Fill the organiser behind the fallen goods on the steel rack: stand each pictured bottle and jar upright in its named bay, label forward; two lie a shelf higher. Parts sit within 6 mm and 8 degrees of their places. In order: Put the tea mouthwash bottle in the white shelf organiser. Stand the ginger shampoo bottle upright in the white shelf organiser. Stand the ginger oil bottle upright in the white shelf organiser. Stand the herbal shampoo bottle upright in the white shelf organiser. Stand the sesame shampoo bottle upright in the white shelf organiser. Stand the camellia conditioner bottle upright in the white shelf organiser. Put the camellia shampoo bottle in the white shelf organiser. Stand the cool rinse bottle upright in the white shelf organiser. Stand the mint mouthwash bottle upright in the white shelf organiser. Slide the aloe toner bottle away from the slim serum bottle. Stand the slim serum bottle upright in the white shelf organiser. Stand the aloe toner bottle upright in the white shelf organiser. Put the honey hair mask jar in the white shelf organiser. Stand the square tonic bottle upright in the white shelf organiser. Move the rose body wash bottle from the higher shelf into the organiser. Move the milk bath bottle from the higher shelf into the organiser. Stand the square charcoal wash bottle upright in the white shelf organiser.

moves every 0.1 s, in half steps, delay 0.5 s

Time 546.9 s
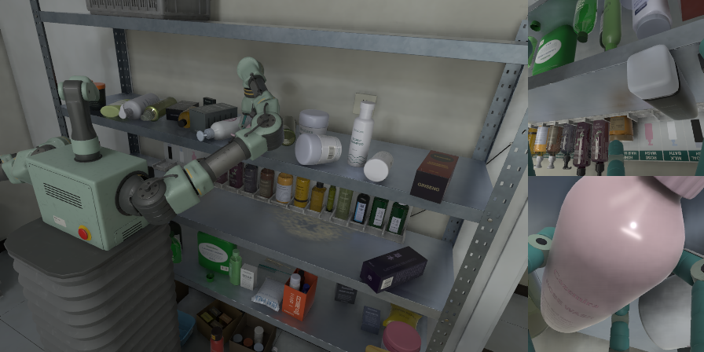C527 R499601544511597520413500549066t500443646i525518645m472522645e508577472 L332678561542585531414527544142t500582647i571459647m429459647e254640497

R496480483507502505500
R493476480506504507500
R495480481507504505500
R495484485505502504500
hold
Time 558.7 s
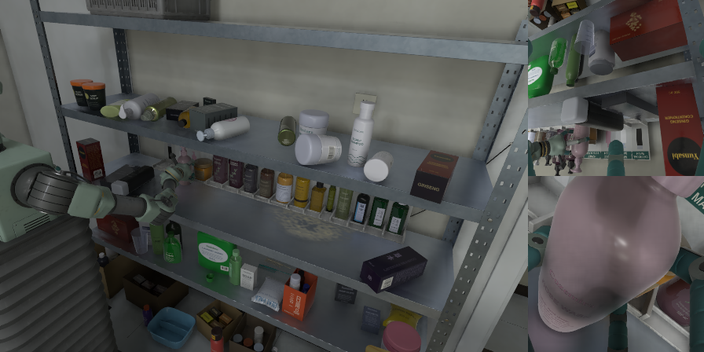C527 R414682622512526596599501487066t500441645i525516645m472519645e415664495 L263678564542585531414527544142t500582647i571459647m429459647e186640500

hold
hold
hold
hold
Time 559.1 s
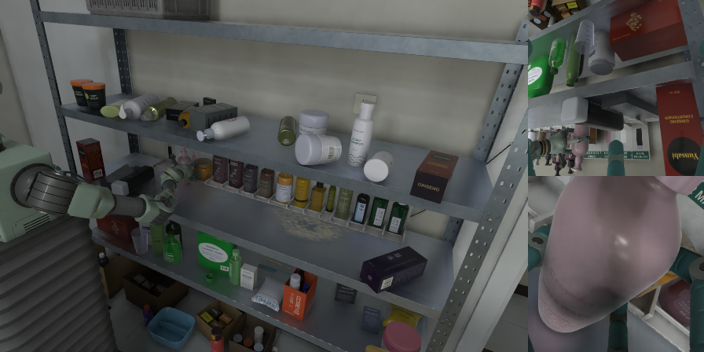C527 R414682622512526596599501487066t500441645i525516645m472519645e414664495 L263678564542585531414527544142t500582647i571459647m429459647e186640500

Rt500537494i492482494m517477490
R500496496501500498500t500516499i496494498m507492497
R498496495t500499500i501500500m499500500
Rt500498500i502500500m498500500
R497496497500498500500t500497500i503500500m497500500
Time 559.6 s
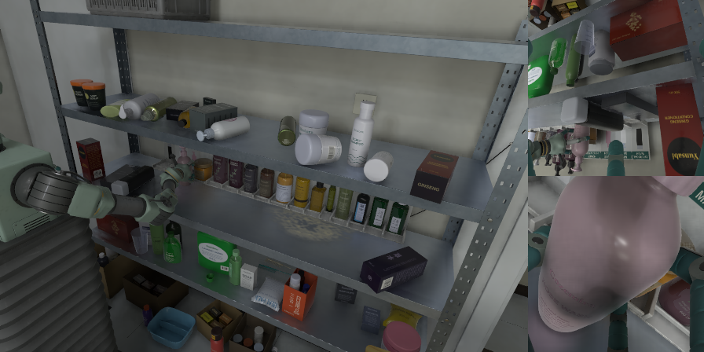C527 R414682622512526596599501487066t500441645i525516645m472519645e414664495 L263678564542585531414527544142t500582647i571459647m429459647e186640500

R497496497t500498500i504500500m496500500
R497496497501498498500t500493501i518507501m483506501
R495498496t500483500i535516500m469513500
R497500497499500497500t500491501i533516499m470513499
R498498495i517509499m485507499
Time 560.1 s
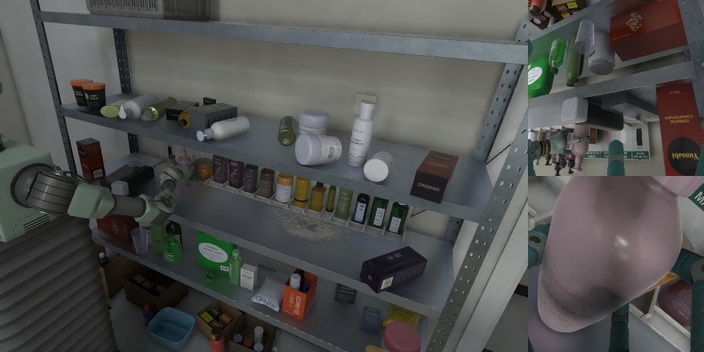C527 R414682622513526596599500487071t500437645i526519645m471522645e414665495 L263678564542585531414527544142t500582647i571459647m429459647e186640500

R500498496t500504501i503502500m497501500
Rt500505500m502499501
R499498497501500498500t500507500
Rt500506500
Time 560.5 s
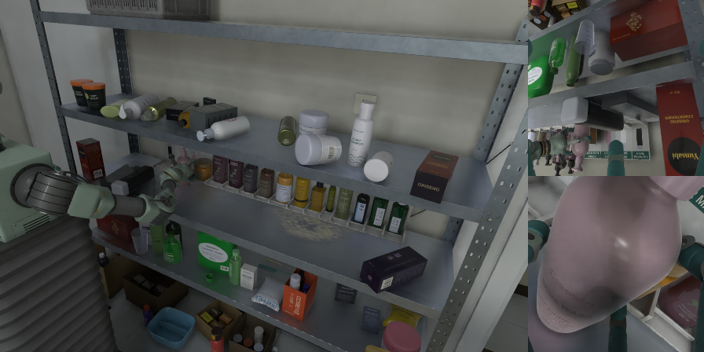C527 R413682622512526596599499488112t500425646i549529647m450530647e414664495 L263678564542585531414527544142t500582647i571459647m429459647e186640500

hold
hold
R500496496
hold
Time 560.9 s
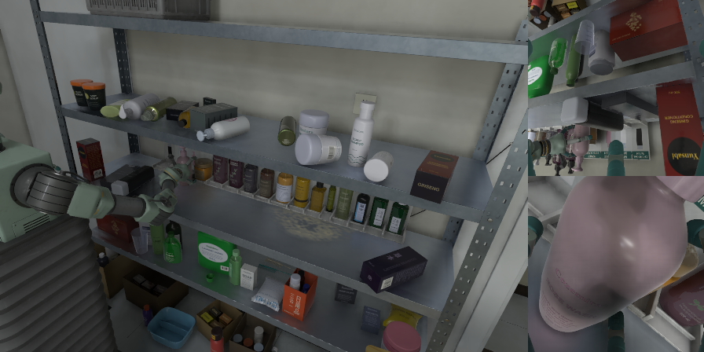C527 R413682622512526596599498488123t500427647i559534646m441534646e414665495 L263678564542585531414527544142t500582647i571459647m429459647e186640500

hold
hold
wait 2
R502498496
hold
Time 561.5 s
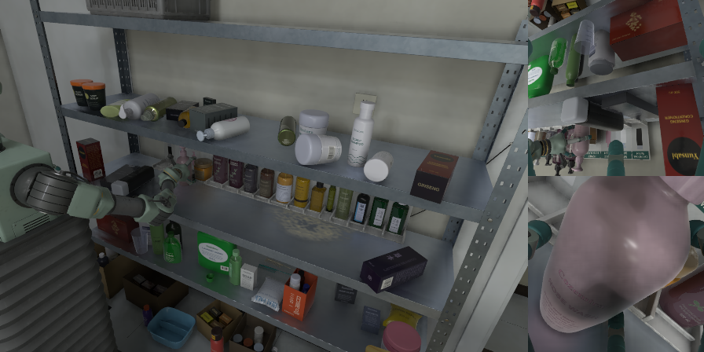C527 R412682622512526596599497488118t500433647i558533647m442534647e413665495 L263678564542585531414527544142t500582647i571459647m429459647e186640500

hold
R500496489 L499492502505500498500t500492500i493504500m507504500
R500492480 L494486508510500496500t500488500i489506500m510506500
R498488462 L488474519523500492500t500489500i490506500m510506500
R497482445501502498500 L480462526533502488500t500498501i497502501m503502501
R494480422500504496500e531530446 L474450526543502485500t500488503i483510503m518510503
R490476405496506494500 L470442520548504483500t500501500i498501500m502501500
R483476391493508491500 L470440509548504483500t500501498
R477474384488512486500e517536440 L473442502546504484500t500503499i502499499m498499499
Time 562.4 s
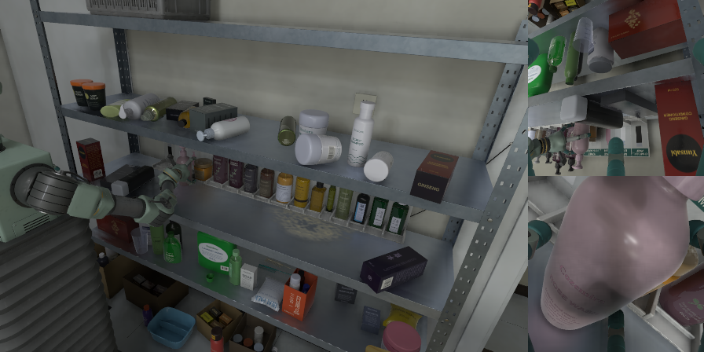C527 R412682620512526596599497488118t500433647i558533647m442534647e415666492 L263676566544583534415526545129t500572647i562464647m437464647e186643497

R474472381483512484500e513530449 L479456498533502488500t500485501i482510500m518510500
R472470380477512482500e510520461 L486470496523502492500t500499500i502499499m498499499
R475468379474508480500e508512471
R481464379469502481500e509504478 L499492497505500498500t500507498i512493498m488493498
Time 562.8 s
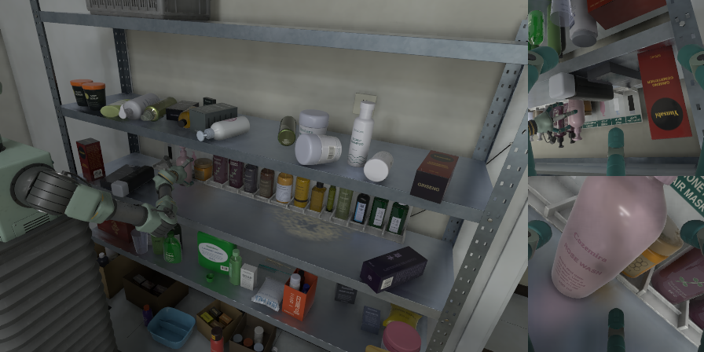C527 R411679609515527595599495486118t500433647i558533647m442534647e420671484 L259669570551570550418522552108t500565649i552470649m448470649e189652488

R490460379465496479500e518494484
R501460379460488477500e530482486
R516462379459478474500e550464480
R527466383458468471500e570446468
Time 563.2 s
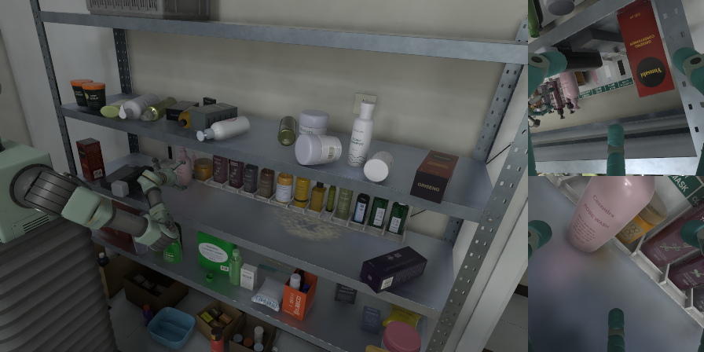C527 R407675588524534591597485481118t500433647i558533647m442534647e423677474 L255660571557553563420516558097t500561648i547473648m453473648e194663479

R539472391458458470500e588426450
R546476400459452468500
R551480409463446469500
R550484417467442469500
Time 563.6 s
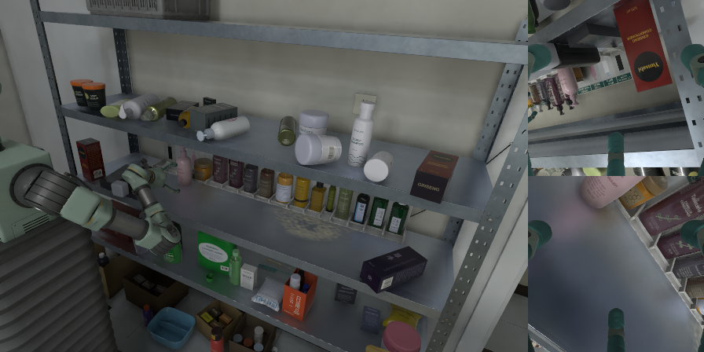C527 R404669563527550582594467489118t500433647i558533647m442534647e428675468 L255660571557551564420516558119t500567646i559466646m441466647e195665478

R548488422472438469500
R542490425476436468500
R536490424481436468500e531452405
R531490426483436467500e524454410
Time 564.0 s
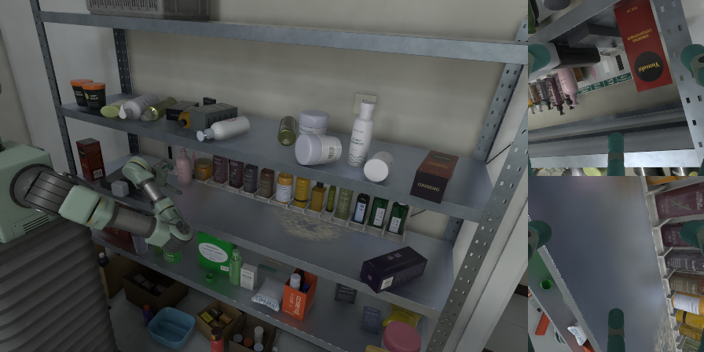C527 R410665546520564575586452518118t500433647i558533647m442534647e440665461 L255660571557551564420516558120t500567646i559466646m441466646e195665478

R526492426483434467500e518458416
R525494426486434466500
R523494425486434466500
R523494425488434467500
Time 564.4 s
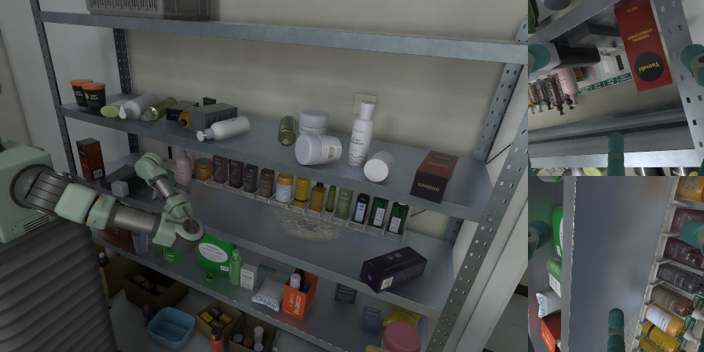C527 R418663532507574567561444556118t500433647i558533647m442534647e452652443 L255660571557551564420516558120t500567646i559466646m441466646e195665478

R522496422488434467500
R523496419490432468500e497438419
R523496414489434469500e493422413
R523492410489436469500
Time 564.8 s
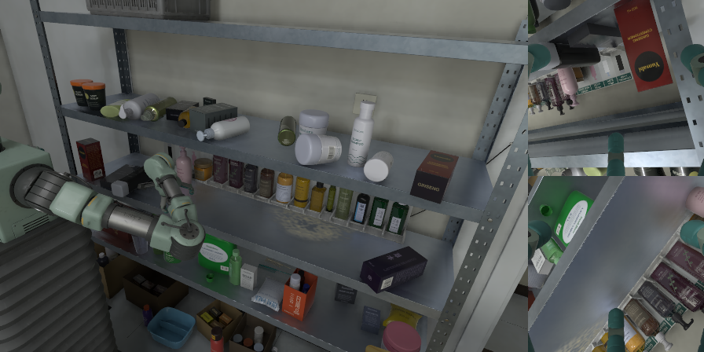C527 R423662518497580560522442579118t500433647i558533647m442534647e456644427 L255660571557551564420516558120t500567646i559466646m441466646e195665478

R518488414490440472500
R515486422489446474500
R514484434491456479500
R513486449494470484500
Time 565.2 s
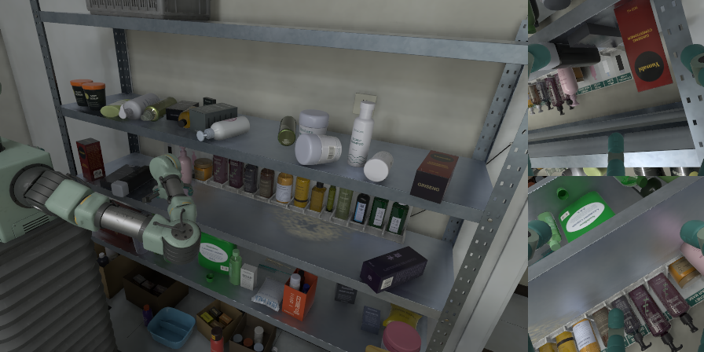C527 R427662504492585551476448582118t500433647i558533647m442534647e456633412 L255660571557551564420516558120t500567646i559466646m441466646e195665478

R510490465496482490500
R506496481498490495500
hold
R500498496
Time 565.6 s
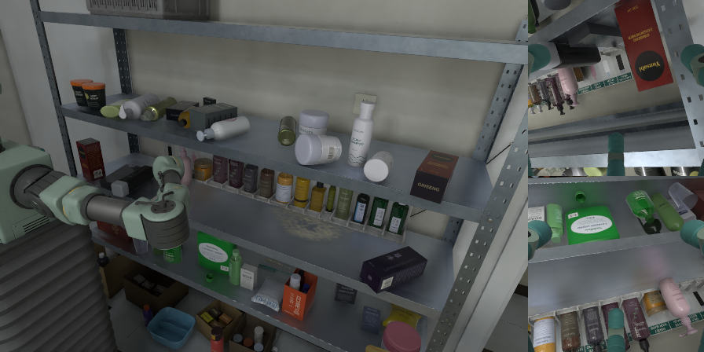C527 R430661489490590542439461569118t500433647i558533647m442534647e452605396 L255659571557551564420516558120t500567646i559466646m441466646e195665478

hold
hold
hold
hold
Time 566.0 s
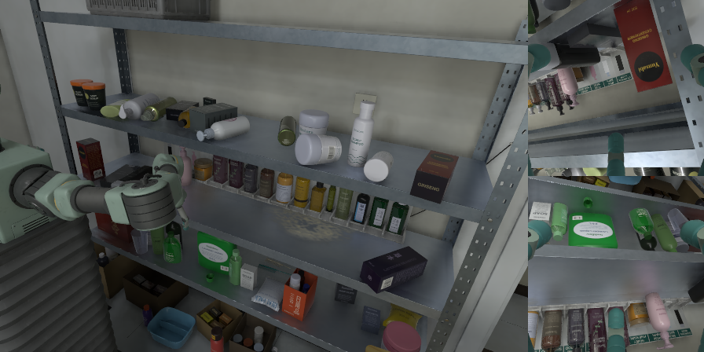C527 R432659482491592537427468561118t500433647i558533647m442534647e448593391 L255660571557551564420516558120t500567646i559466646m441466646e195665479

R498498499
R497500501
hold
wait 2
R497498497
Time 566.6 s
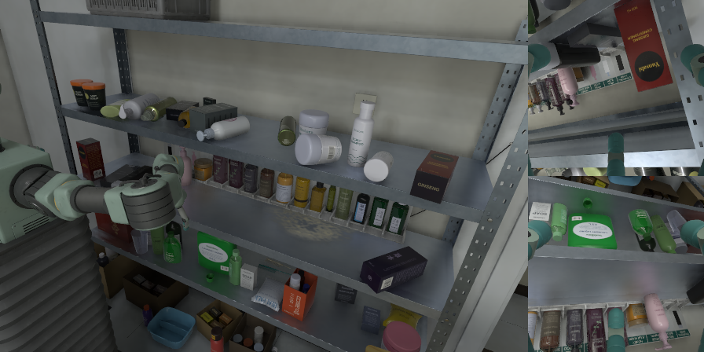C527 R432659482491592537427468560118t500433647i558533647m442534647e448593391 L255660571557551564420516558120t500567646i559466646m441466646e195665479

R497506497e502512501 L499506497e502510501
R499522497e502526501 L499522497e502524501
R499540497e502542501 L499540497e503542499
R499550497e502550501 L498550499e501550498
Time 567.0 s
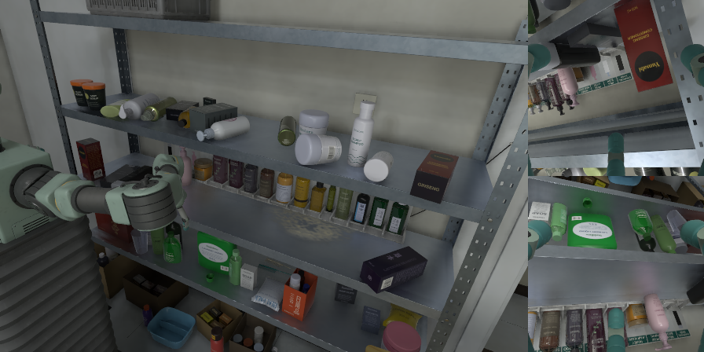C527 R432659482491592537427468560118t500433647i558533647m442534647e448594391 L255660571557551564420516558120t500567646i559466646m441466646e195665479

R499546497e500550500 L498546499e499550502
R499534497e498542499 L499534497e496540505
R499516497 L499516497
hold
hold
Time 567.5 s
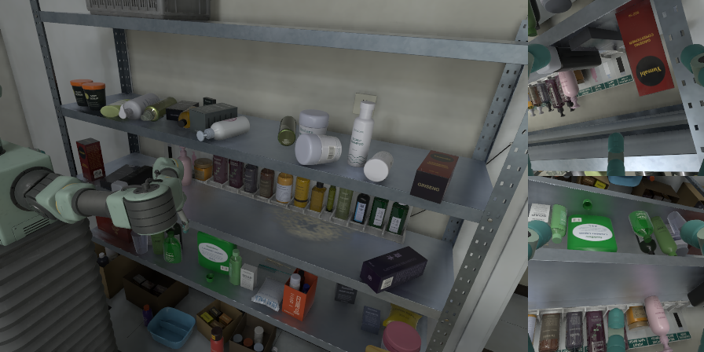C527 R432663482491592537427468560118t500433647i558533647m442534647e448597391 L255663571557551564420516558120t500567646i559466646m441466646e195668478

hold
hold
hold
B500499500
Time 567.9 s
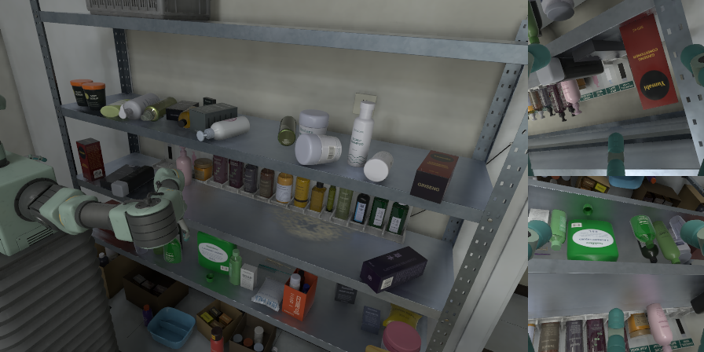C527 R432671482490592537427468560118t500433647i558533647m442534647e448605391 L255671571557551564420516558120t500567646i559466646m441466646e195676478

B502494500
B504486500
B507476499
B510467499
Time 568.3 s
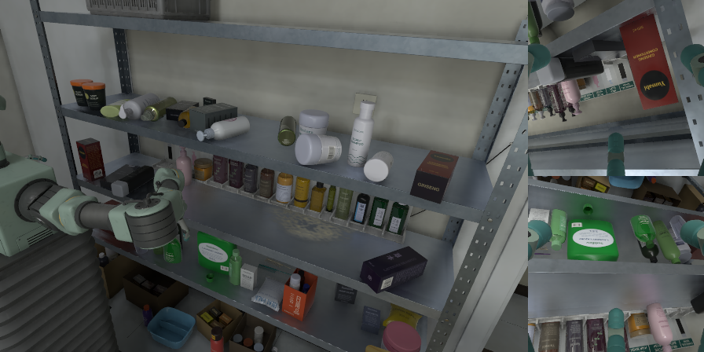C527 R432671482491592537427468560118t500433647i558533647m442534647e448605391 L255671571557551564420516558120t500567646i559466646m441466646e195676479

B512458499
B514451499
B516445499
B517441499
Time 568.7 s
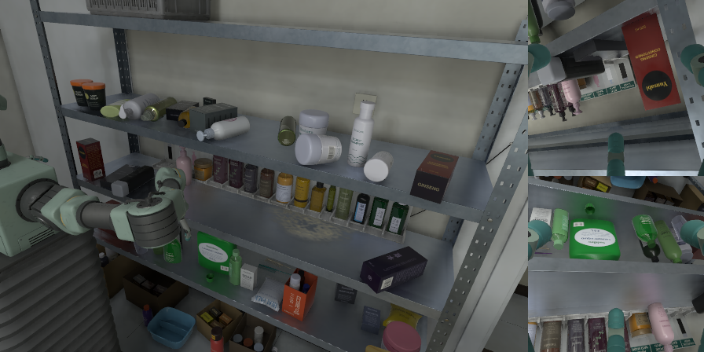C527 R436670481491592537427469560118t500433647i558533647m442534647e454605390 L259671570558551564421516558120t500567646i559466646m441466646e201676478

B518438499
B519436499
B519436499
B518437499
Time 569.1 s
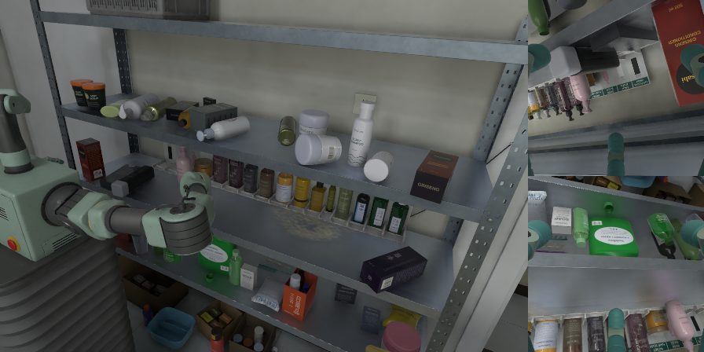C527 R456671477491592537427468561118t500433647i558533647m442534647e468605387 L279671567558551564421516559120t500567646i559466646m441466646e215676475

B517440499
B516444499
B514449499
B512456499
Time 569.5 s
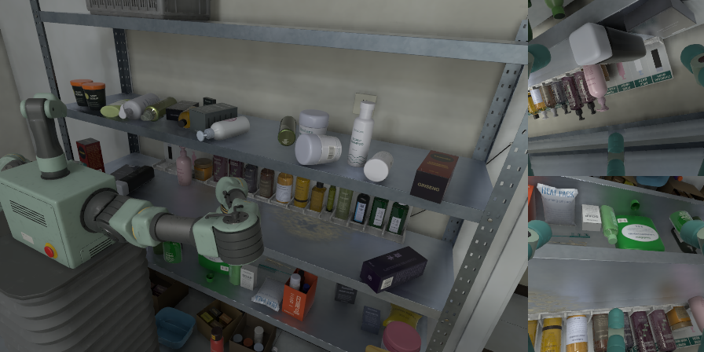C527 R483671472491592537427468561118t500433647i558533647m442534647e495605382 L307671562558551564421516559120t500567646i559466646m441466646e243676471

B510464499
B508473499
B506483500
B503492500
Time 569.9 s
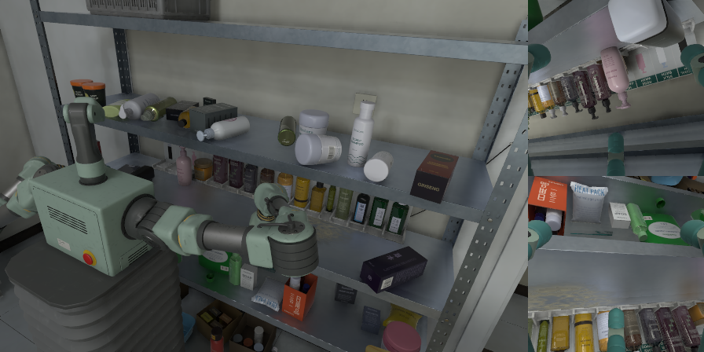C527 R513671466491592537428468561118t500433647i558533647m442534647e527605375 L337670557558551564421515559120t500567646i559466646m441466646e275676465

hold
hold
hold
hold
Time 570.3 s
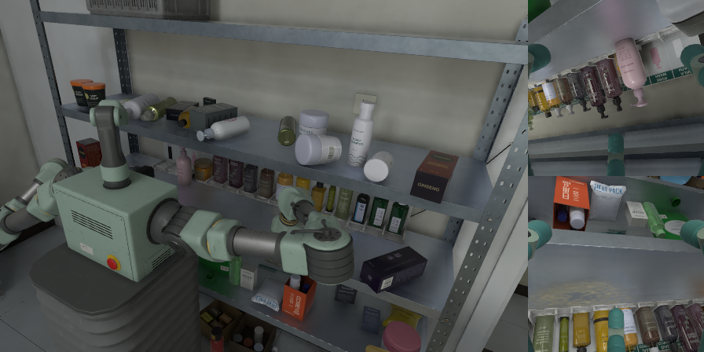C527 R526671463491592538428468561118t500433647i558533647m442534647e540605373 L350670555558551564421515559120t500567646i559466646m441466646e288676463

hold
hold
hold
hold
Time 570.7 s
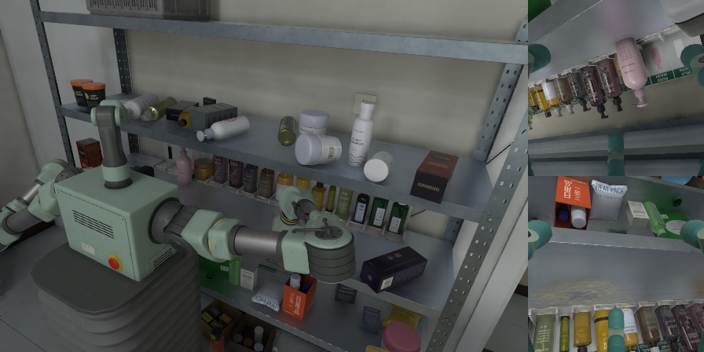C527 R525670463491592537427468561118t500433647i558533647m442534647e541605373 L349671555558551564421516559120t500567646i559466646m441466646e289676463

hold
L506500507503500499500
L518502518505502498500
L540508540510502498500
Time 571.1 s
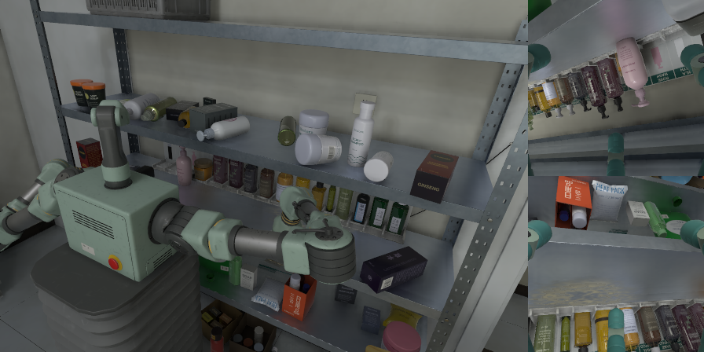C527 R526671463491592537428468561118t500433647i558533647m442534647e541605373 L350671555558551564421516559120t500567646i559466646m441466646e289676463

L558512559513504495500
L573516574518504494500e546550578
L580518583518504492500e560558586
L586516586519504495500e571558588
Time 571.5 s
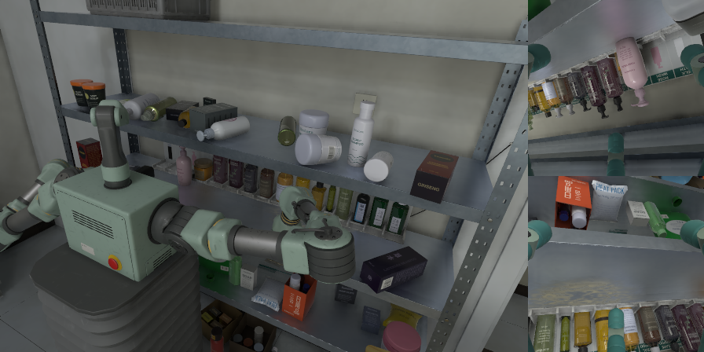C527 R526671463491592537428468561118t500433647i558533647m442534647e541605373 L350671556558550564421515560120t500567646i559466646m441466646e289676463

L587516586519502495500e579554587
L589514587519502497500e586550584
L589514587517502496500e594548581
L589510587515502495500e601542579
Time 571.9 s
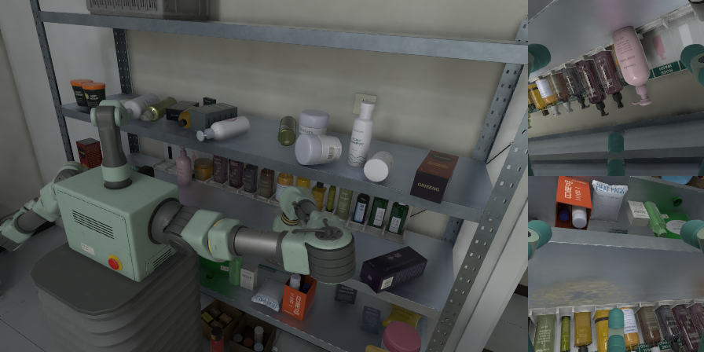C527 R526671463491592537428468561118t500433647i558533647m442534647e541605373 L361673567561543566423513563120t500567646i559466646m441466646e293682473

L589510587515500495500e604536574
L584510585514500497500e601528568
L576510577512500498500e594520561
L557506556507500499500
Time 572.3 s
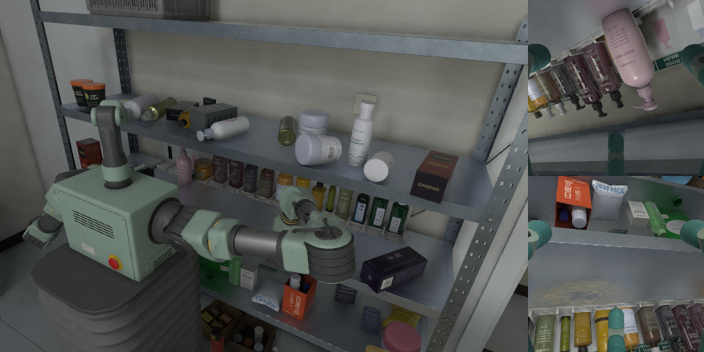C527 R526671463491592537428468561118t500433647i558533647m442534647e541605373 L377677583564534570425507565120t500567646i559466646m441466646e307692489

L537504537504498500500
L517500516
hold
L498498499
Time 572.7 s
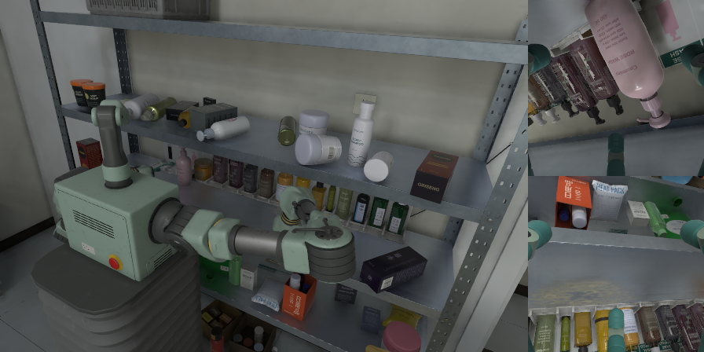C527 R526671463491592537428468561118t500433647i558533647m442534647e540605372 L393678599565526572425503567120t500567646i559466646m441466646e324698502

hold
hold
hold
hold
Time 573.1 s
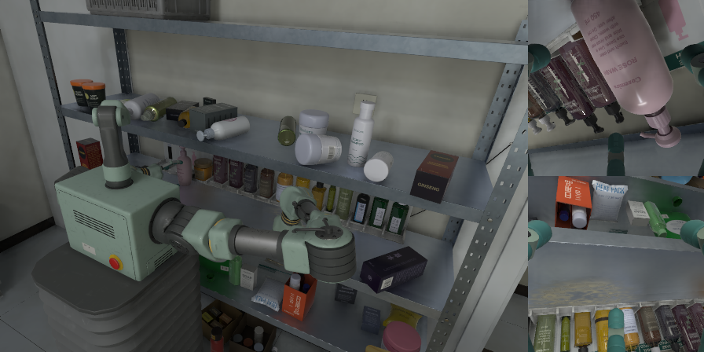C527 R526671463491592537428468561118t500433647i558533647m442534647e540605372 L400679606564524573425501566120t500567646i559466646m441466646e334700508

hold
L496498498
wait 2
L504498506
L513498516503500499500
L527500533504500500500
L539504547e552496532
L544510551e558494537
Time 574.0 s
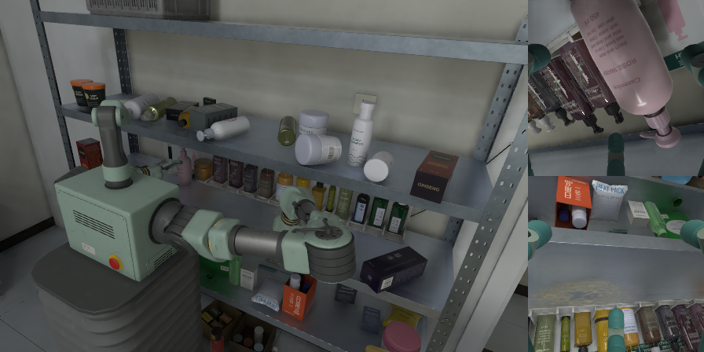C527 R526671463491592537428468561118t500433647i558533647m442534647e540605372 L400680606564524573425501566120t500567646i559466646m441466646e334700508

L541512547e553494533
L527510533
L516506520
L505500509
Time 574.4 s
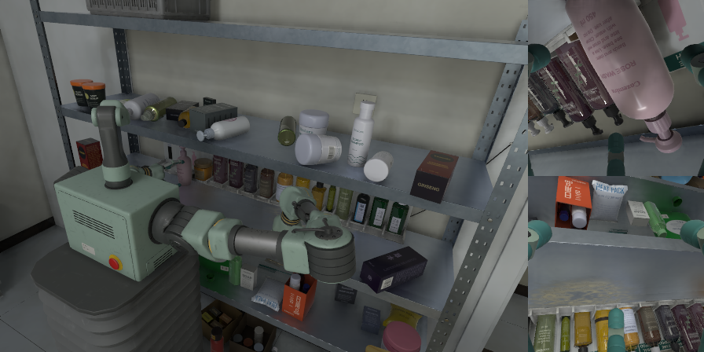C527 R526671463491592537428468561118t500433647i558533647m442534647e540605372 L402680609564523573425501566120t500567646i559466646m441466646e337700510

hold
hold
hold
Lt500492500i496502500m504502500
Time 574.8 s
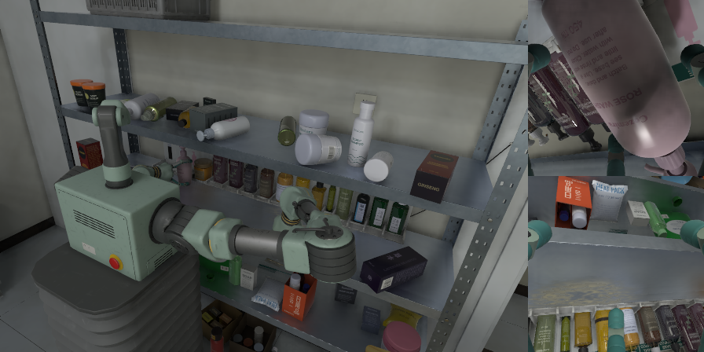C527 R526671463491592537428468561118t500433647i558533647m442534647e540605372 L410682617564523573425500566120t500567646i559466646m441466646e345698516

Lt500484500i489506500m511506500
Lt500486500i489506500m511506500
Lt500494500i489506500m511506500
Lt500509500i489506500m511506500
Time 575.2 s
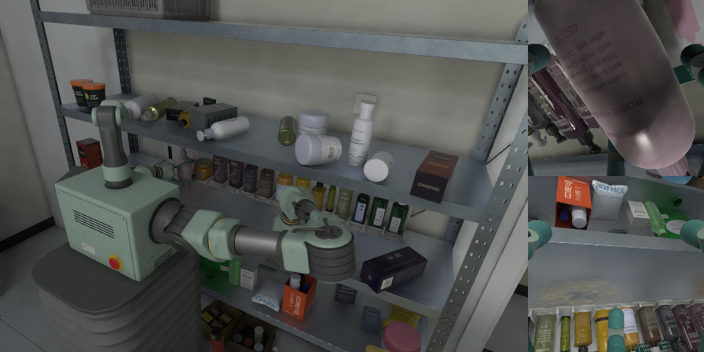C527 R526671463491592537428468561118t500433647i558533647m442534647e540605372 L410682619564523573425500566120t500567646i559466646m441466646e347698517

Lt500502500i493505500m508505500
L496498498t500486500i478514497m523514497
Lt500469497i465521489m535521489
Lt500467495i464522486m536522486
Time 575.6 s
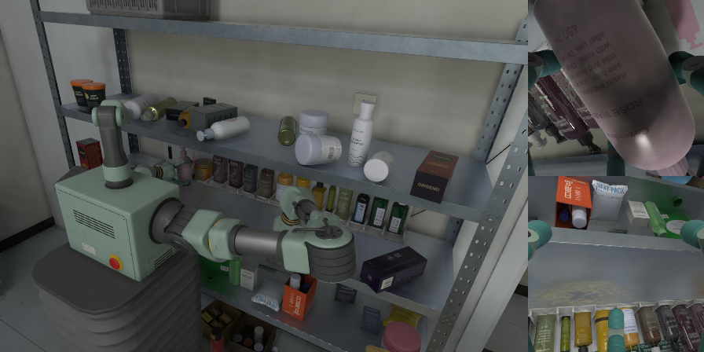C527 R526671463491592537428468561118t500433647i558533647m442534647e540605372 L410682619564523573425500566098t500556647i549471646m450471646e347698517

Lt500461492i466526482m532524483
Lt500455488i475528485m523524486
Lt500458489i478529486m520524488
Lt500459490i480530487m519525488
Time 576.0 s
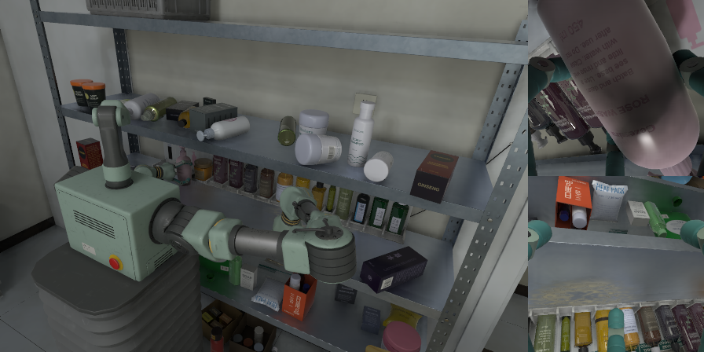C527 R526671463491592537428468561118t500433647i558533647m442534647e540605372 L411682619564523573425500566082t500558647i538476646m463476646e347698517

hold
Li481531486m518526488
hold
Li482532487m516526489
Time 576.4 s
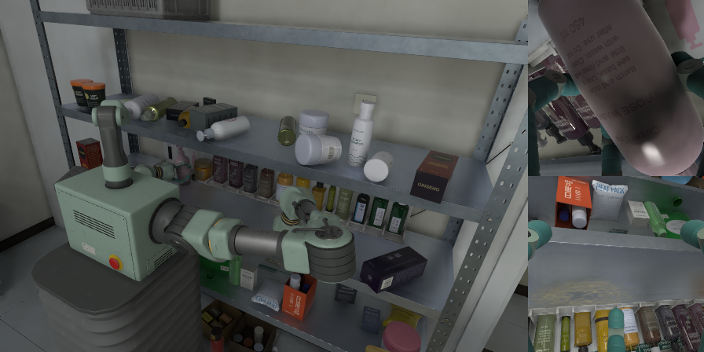C527 R526671463491592537428468561118t500433647i558533647m442534647e540605372 L410682619564523573425500566065t500556646i525476644m476479644e347698517

L496494498
L496490498i483533487m515526489
L493482501
L491476505i484533487m513526490
L490472504
L493476501i484533486m510526491
L494482498m509526491
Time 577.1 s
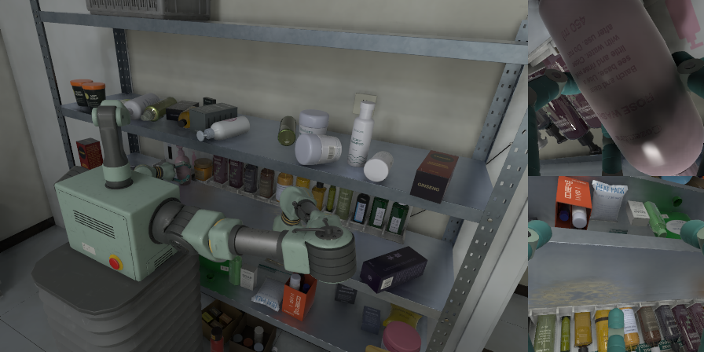C527 R526671463491592537428468561118t500433647i558533647m442534647e540605372 L410682619564523573425500566065t500556646i525477644m476480644e346698517

Li485533487m508526492
hold
L499492497502500501500i485532487m506527492
hold
